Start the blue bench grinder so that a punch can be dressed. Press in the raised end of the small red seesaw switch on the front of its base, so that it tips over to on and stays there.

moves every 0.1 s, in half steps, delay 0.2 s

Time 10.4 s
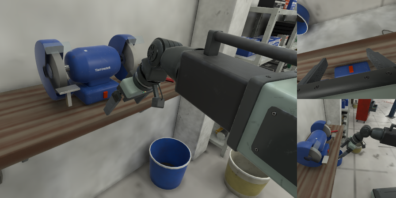C529 R486581381459579544427500432110e526528330

hold
hold
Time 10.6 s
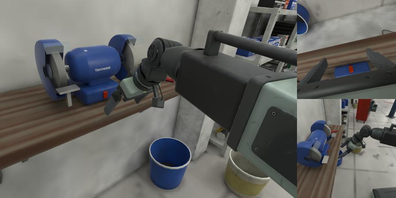C529 R486581381459579544427500432110e526528330

hold
hold
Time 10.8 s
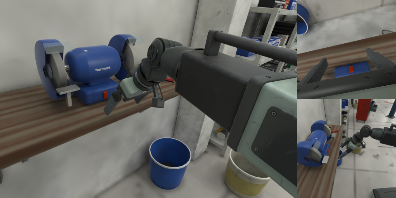C529 R486581381459579544427500432110e526528330

hold
hold
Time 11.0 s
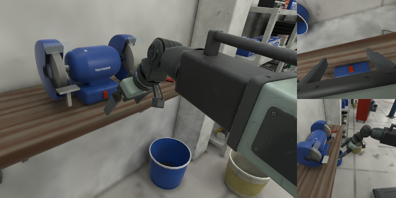C529 R486581381459579544427500432110e526528330

hold
hold
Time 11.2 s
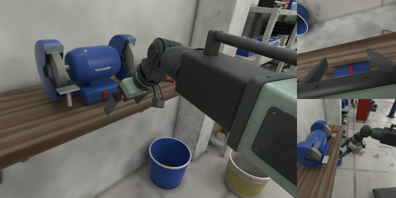C529 R486581381459579544427500432110e526528330

hold
hold
